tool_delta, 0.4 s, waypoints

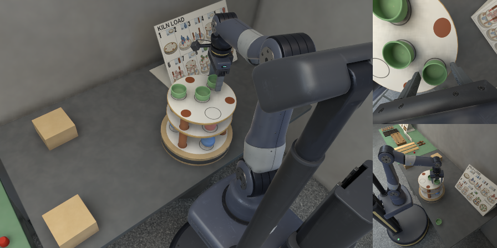R 156 732 848, 0 100 0, -20 0 98, 72. Base. Camera 974, 5 75 65, 100 -7 0

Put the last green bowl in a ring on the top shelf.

R470498462500500506506 B500500500
